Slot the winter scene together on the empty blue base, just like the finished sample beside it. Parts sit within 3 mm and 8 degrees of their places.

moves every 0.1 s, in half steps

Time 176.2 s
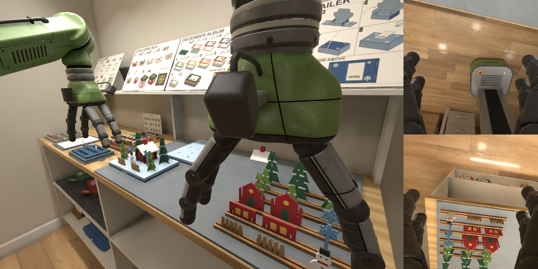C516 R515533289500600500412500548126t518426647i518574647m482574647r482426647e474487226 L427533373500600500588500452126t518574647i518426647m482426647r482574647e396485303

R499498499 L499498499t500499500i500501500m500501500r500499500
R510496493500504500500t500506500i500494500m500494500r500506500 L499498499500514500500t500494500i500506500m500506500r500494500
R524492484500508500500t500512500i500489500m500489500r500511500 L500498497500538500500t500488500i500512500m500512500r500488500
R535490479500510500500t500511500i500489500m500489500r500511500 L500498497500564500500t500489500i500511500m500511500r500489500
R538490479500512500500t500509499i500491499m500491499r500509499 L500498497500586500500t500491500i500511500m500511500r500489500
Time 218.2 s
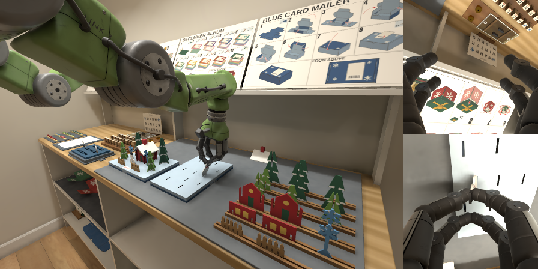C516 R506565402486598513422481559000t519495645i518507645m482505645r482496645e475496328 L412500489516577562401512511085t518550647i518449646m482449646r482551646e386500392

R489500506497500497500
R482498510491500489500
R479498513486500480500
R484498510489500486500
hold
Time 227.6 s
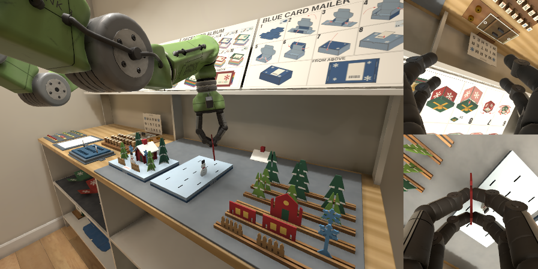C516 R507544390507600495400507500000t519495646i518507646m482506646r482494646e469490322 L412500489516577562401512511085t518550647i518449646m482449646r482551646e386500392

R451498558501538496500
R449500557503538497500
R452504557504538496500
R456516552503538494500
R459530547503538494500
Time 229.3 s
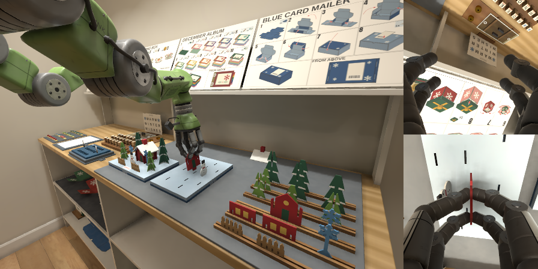C516 R490562410512599491422515560000t519495646i518507646m482506646r482494646e464493340 L412500489516577562401512511085t518550647i518449646m482449646r482551646e386500392

hold
R501498496
hold
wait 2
R501508496500500503500
R501514496
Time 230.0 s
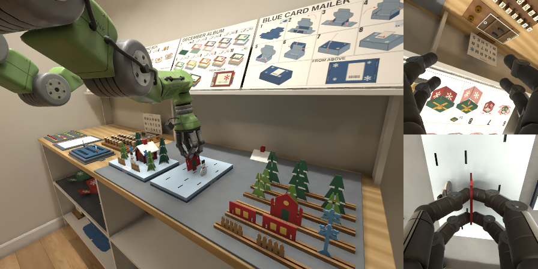C516 R490563410511599491422514560000t519495646i518507646m482506646r482494646e465493340 L412500489516577562401512511085t518550647i518449646m482449646r482551646e386500392

R503512497500500503500
R500506497
hold
R497502497
R497502500
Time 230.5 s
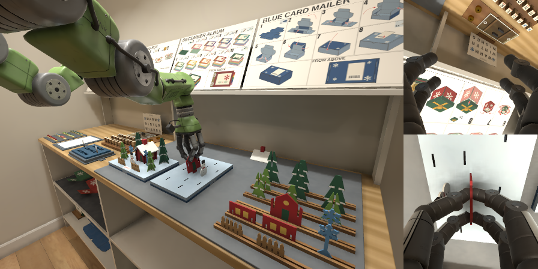C516 R490565410510599491421513560000t519495645i518507646m482506646r482494646e465493341 L412500489516577562401512511085t518550647i518449646m482449646r482551646e386500392

R496502501
R493502501
R493504501
hold
R501500496503500503500
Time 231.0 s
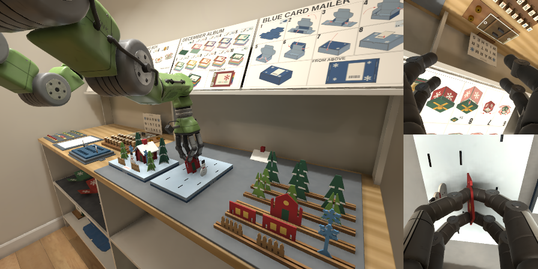C516 R489566411510599491421514560000t519495645i518507646m482506646r482494646e465492342 L412500489516577562401512511085t518550647i518449646m482449646r482551646e386500392

R511500486513500513500
R521500479518500521500
R517500483514500517500
hold
R503500497
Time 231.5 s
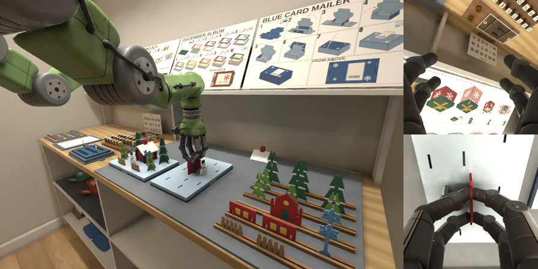C516 R492566408499600500421499561000t519495645i518507646m482506646r482494646e468496335 L412500489516577562401512511085t518550647i518449646m482449646r482551646e386500392

hold
hold
R500500497501500501500
R501502496503500503500
R501506496
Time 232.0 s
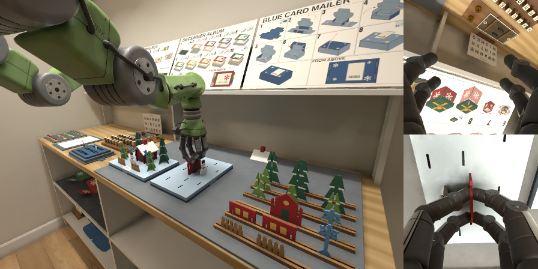C516 R492566408498600501421498561000t519495645i518507646m482506646r482494646e468496335 L412500489516577562401512511085t518550647i518449646m482449646r482551646e386500392

R501506496t500522486i500466476m500467477r500533477
R500504497t500508496i500487494m500487494r500513494
Rt500499500i500500501m500500501r500500501
Rt500499500i500501500m500501500r500499500
Rt500499500i500501500m500501500r500499500
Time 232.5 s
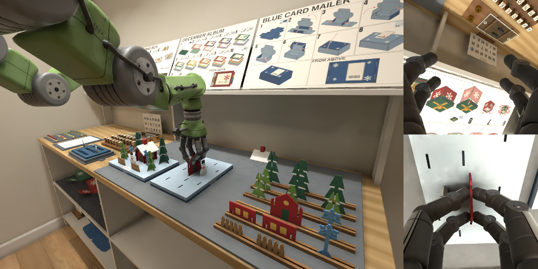C516 R492567408498600502421497561000t519493646i518509647m482508647r482492647e468496335 L412500489516577562401512511085t518550647i518449646m482449646r482551646e386500392

Rt500499499i500502499m500501499r500499499
Rt500495499i500505499m500505499r500495499
Rt500493501i500506500m500506500r500494500
Rt500495501i500503500
Ri500501501m500502501
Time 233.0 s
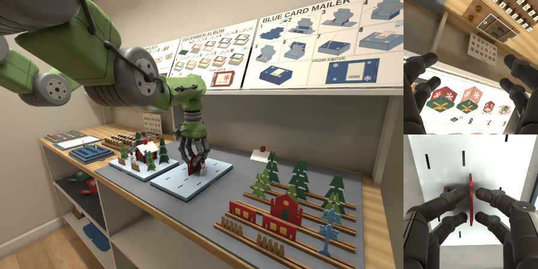C516 R492568408498600501421497561012t519486646i518514646m482514646r482487646e468497335 L412500489516577562401512511085t518550647i518449646m482449646r482551646e386500392

R500494497
R500476497
R500456497
R504446493500496500500
R510450487499490501500
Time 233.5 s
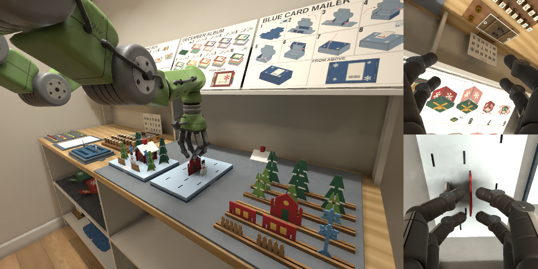C516 R492562408498600502421497561012t519486646i518514647m482514647r482486646e468496334 L412500489516577562401512511085t518550647i518449646m482449646r482551646e386500392

R527464473500478500500
R542482457500468500500
R548494449500462500500
R551496449499462499500
R549498450499462499500
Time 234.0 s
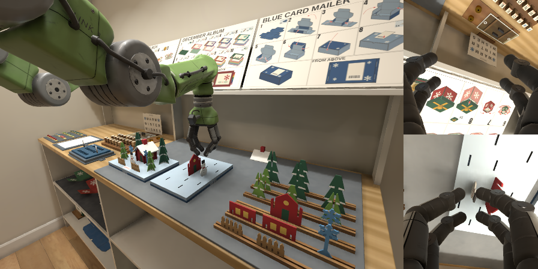C516 R502555398498600501406497535012t519486646i518514647m482514647r482486646e471496327 L412500489516577562401512511085t518550647i518449646m482449646r482551646e386500392

R549498450500462500500
R548500449501462499500
R548500449500462497500
R547498450499464499500
R548498449499464499500
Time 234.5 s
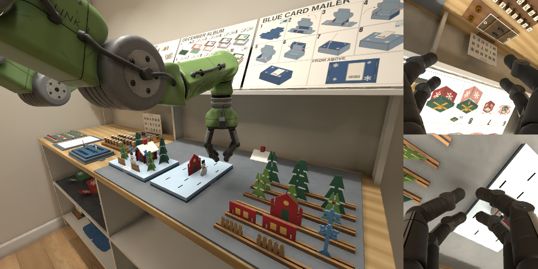C516 R515555385498600501400498501012t519486646i518514647m482514647r482486646e474496321 L412500489516577562401512511085t518550647i518449646m482449646r482551646e386500392

R549500450500462497500
R549500450500462497500
R548500449499462499500
R548498449499462499500
R547498450500462500500
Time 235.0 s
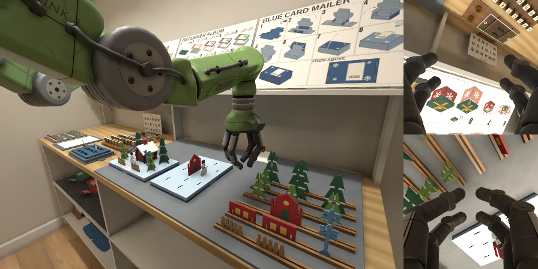C516 R529555372499600500406499466012t519486646i518514647m482514647r482486646e477495316 L412500489516577562401512511085t518550647i518449646m482449646r482551646e386500392

R548500452500462500500
R549500450499462499500
R549498450500462497500
R547498450500462497500
R545498452499464499500
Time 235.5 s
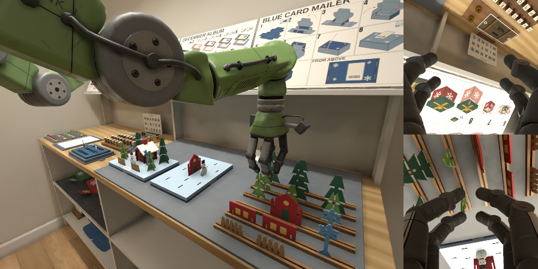C516 R541555361499600500421499439012t519486646i518514647m482514647r482486646e482494312 L412500489516577562401512511085t518550647i518449646m482449646r482551646e386500392

R542498455499468499500
R535498462500472500500
R521500476500482500500
hold
hold
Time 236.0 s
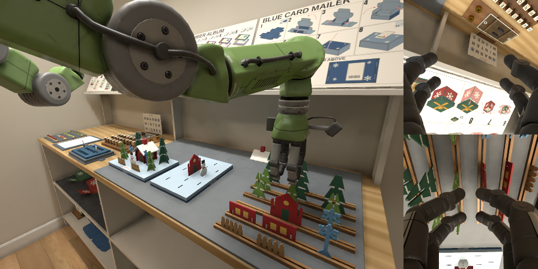C516 R550555352499600500438499421012t519486646i518514647m482514647r482486646e485492310 L412500489516577562401512511085t518550647i518449646m482449646r482551646e386500392

hold
hold
R499498499
R497498500
hold
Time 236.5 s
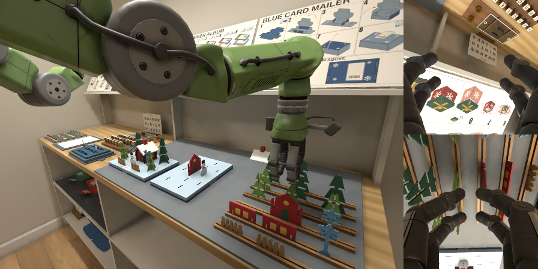C516 R550555352499600499438499422012t519486646i518514647m482514647r482486646e485492310 L412500489516577562401512511085t518550647i518449646m482449646r482551646e386500392

hold
Re499480501
Re499480501
hold
hold
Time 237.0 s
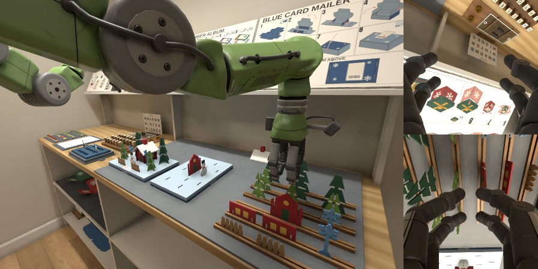C516 R549555352499600499438499422012t519486646i518514647m482514647r482486646e485490310 L412500489516577562401512511085t518550647i518449646m482449646r482551646e386500392

R494504480501498499500
R491514463
R490528465501498499500
R493540476
R496548487
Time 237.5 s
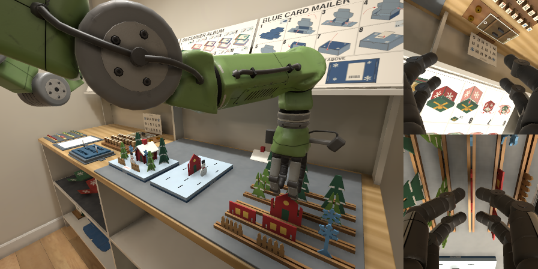C516 R548561346500600500439500421012t519486646i518514647m482514647r482486646e481494306 L412500489516577562401512511085t518550647i518449646m482449646r482551646e386500392

R500548497
R500538500
R499524499
R499512496
hold
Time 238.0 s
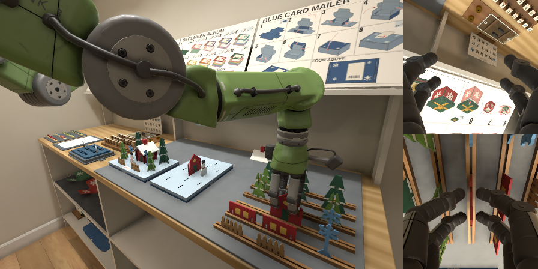C516 R548570346500600500439500421012t519486646i518514647m482514647r482486646e482496307 L412500489516577562401512511085t518550647i518449646m482449646r482551646e386500392

R499498499
Rt500502501i500497500m500497500r500502501
Rt500504501i500494500m500494500r500504501
Rt500505500r500505500
Rt500506500i500494500m500494500r500506500
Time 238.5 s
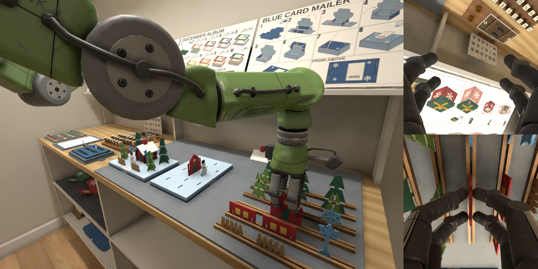C516 R548570346500600500439500421003t519490647i518509647m482509647r482490647e482496307 L412500489516577562401512511085t518550647i518449646m482449646r482551646e386500392

Rt500506500i500494500m500494500r500506500
Rt500501500i500499500r500506500
R499498499t500512493i500481490m500482490r500518490
R499494499t500524484i500465475m500466476r500534476
R499484499t500532477i500456463m500457463r500543464
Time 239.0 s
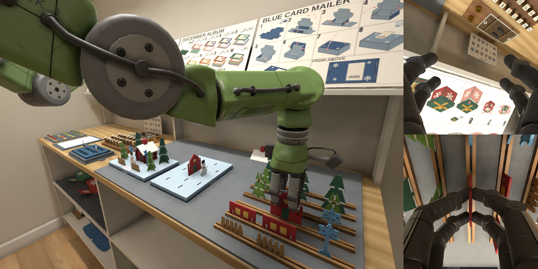C516 R548569346500600500439500421000t519494646i518506646m482506646r482493646e482496307 L412500489516577562401512511085t518550647i518449646m482449646r482551646e386500392

R499466499500502500500i500457465m500458465r500542466
R499448499500508500500t500530479
R497424500499520499500
R493410504499530499500
R477410523497534497500e493468510 Le501502501
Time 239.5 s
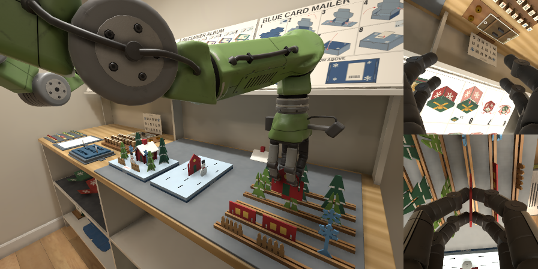C516 R547554346502600500429501430000t519495646i518506646m482506646r482494646e480492306 L412500489516577562401512511085t518550647i518449646m482449646r482551646e386500392

R460424540497536497500
R442450558499536499500
R432476571499536499500
R428492575499538499500
R428498575499538499500
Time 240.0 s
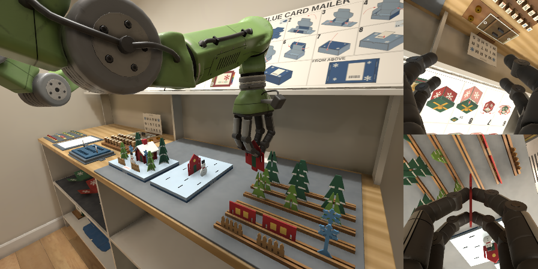C516 R531542364505600497408503460000t519495646i518506646m482506646r482494646e475490311 L412500489516577562401512511085t518550647i518449646m482449646r482551646e386500392

R428498575500536497500
R427500574500536497500
R427500574501536499500
R429498574503536497500
R429498574501536496500
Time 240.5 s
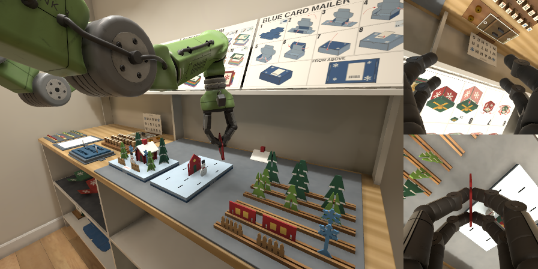C516 R512542385507600495400507493000t519495646i518506646m482506646r482494646e470491320 L412500489516577562401512511085t518550647i518449646m482449646r482551646e386500392

R428498572501536496500
R428498572503536497500
R429498574503536497500
R429498574501536496500
R429502574501536496500
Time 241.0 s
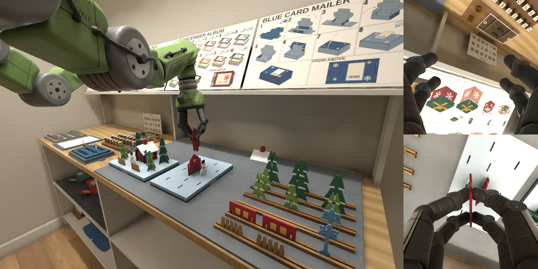C516 R492542405509599492404511526000t519495645i518506646m482506646r482494646e466489334 L412500489516577562401512511085t518550647i518449646m482449646r482551646e386500392

R432516568504536496500
R438534562504536496500
R455560545504534496500
R473580527504534496500
R489578509506528497500
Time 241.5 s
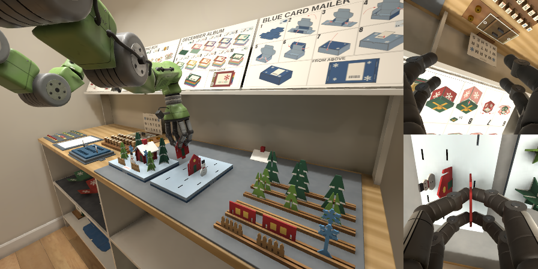C516 R480557418511599490418515555000t519495645i518506646m482506646r482494646e461488347 L412501490516577562401512511085t518550647i518449646m482449646r482551646e386500392

R499560499504518499500
R503534494504508499500
R504514496
hold
R501500496t499529480
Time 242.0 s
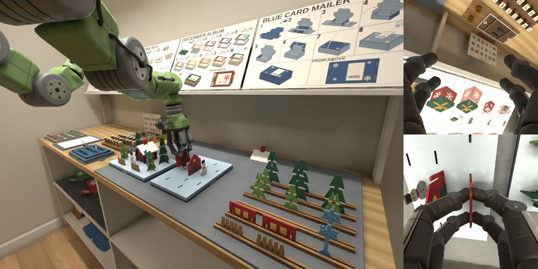C516 R480563418511599491421515560000t519495645i518506646m482506646r482494646e461490348 L412500489516577562401512511085t518550647i518449646m482449646r482551646e386500392

hold
hold
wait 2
R501498496
R503498494
hold
